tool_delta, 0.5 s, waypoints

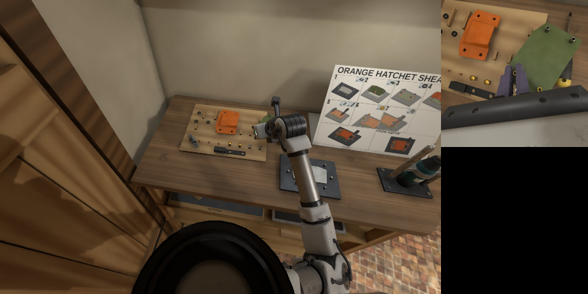R 151 557 507, -16 76 63, 96 -3 28, 7. Base. Camera 641, 0 79 61, 100 0 0

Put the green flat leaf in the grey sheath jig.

R434535440443505566493 B500500500
